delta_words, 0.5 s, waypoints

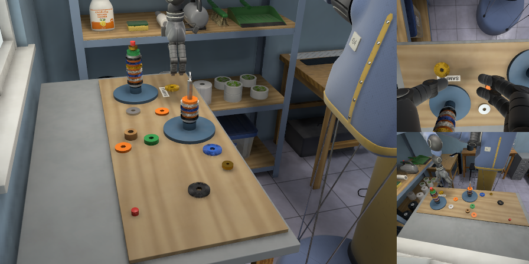R -71 539 1364, 0 100 -1, 19 -1 -98, 60, tips 0 -42 167, 15 41 169, -15 41 169. Base. Camera 668, 1 51 86, 100 -2 0

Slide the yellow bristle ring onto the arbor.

R left 18 down 80 away 72 cw 2 open 1t500500500i500500500m500500500 B500500500
